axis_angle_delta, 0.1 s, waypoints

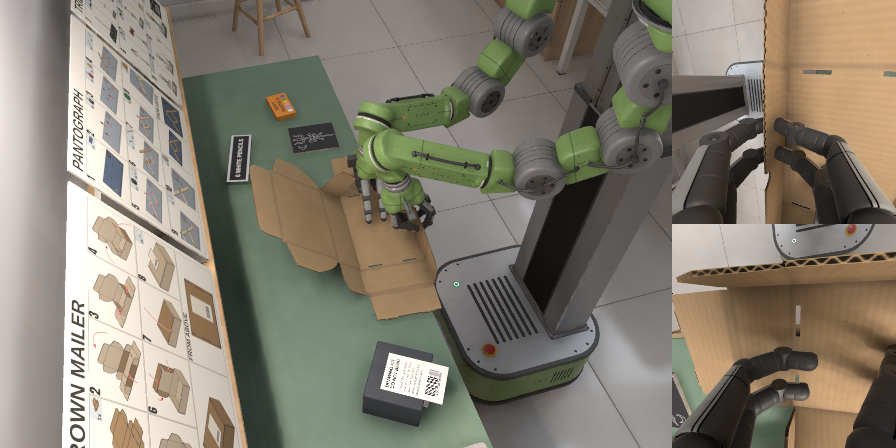R 472 -124 810, 0 -15 -99, 7 99 -15, 68, tips 18 21 114, 18 105 127, -18 105 127, -18 17 119. L 413 46 841, -30 3 -95, 95 -6 -30, 0, tips 18 -5 140, 18 -17 143, -18 -17 143, -18 -4 141. Base. Camera 823 895 1919, -17 -63 -76, -96 27 -1

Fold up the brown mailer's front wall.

right position: -0.4 -0.3 -1.4; rotation: -0.98 0.20 -0.09 5.3; gripper: 5.4; thumb: 0.0 0.0 0.1; index: 0.0 -1.2 1.0; middle: 0.0 -0.9 0.7; ring: 0.0 0.0 0.0
left position: 0.1 0.1 -0.1; rotation: 0.27 -0.96 -0.06 0.9; thumb: 0.0 -1.4 -0.9; index: 0.0 3.0 -1.6; middle: 0.0 2.9 -1.6; ring: 0.0 -2.9 -2.6
base: 0.0 0.0 0.0
